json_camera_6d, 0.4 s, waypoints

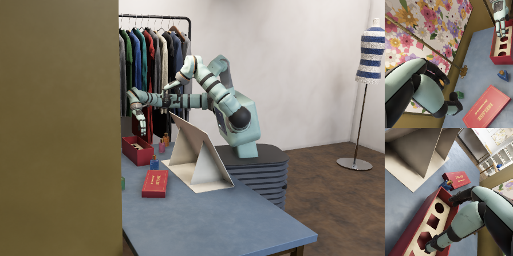R -268 18 2011, -4 97 25, 38 25 -89, 81, tips 13 -8 104, 18 88 105, 4 88 105. L -95 -103 1656, -4 96 27, 99 8 -15, 11, tips 15 -23 90, 14 -56 92, 5 -36 62. Base. Camera 707, 3 -96 -27
{"right": {"position": [-0.268, 0.018, 2.011], "rotation": [0.926, -0.060, 0.373, 0.376, 0.247, -0.893], "gripper": 0.081, "thumb": [0.013, -0.008, 0.104], "index": [0.018, 0.088, 0.105], "middle": [0.004, 0.088, 0.105]}, "left": {"position": [-0.095, -0.103, 1.656], "rotation": [0.166, -0.262, 0.951, 0.986, 0.079, -0.150], "gripper": 0.011, "thumb": [0.015, -0.023, 0.090], "index": [0.014, -0.056, 0.092], "middle": [0.005, -0.036, 0.062]}, "base": [0.000, 0.000, 0.000]}

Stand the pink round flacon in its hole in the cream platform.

{"right": {"position": [-0.236, 0.009, 2.039], "rotation": [0.976, -0.028, 0.217, 0.216, 0.254, -0.943], "gripper": 0.070, "thumb": [0.013, -0.001, 0.104], "index": [0.018, 0.080, 0.105], "middle": [0.004, 0.079, 0.105]}, "left": {"position": [-0.095, -0.103, 1.656], "rotation": [0.165, -0.262, 0.951, 0.986, 0.079, -0.150], "gripper": 0.011, "thumb": [0.014, -0.023, 0.091], "index": [0.014, -0.056, 0.092], "middle": [0.005, -0.036, 0.062]}, "base": [0.000, 0.000, 0.000]}
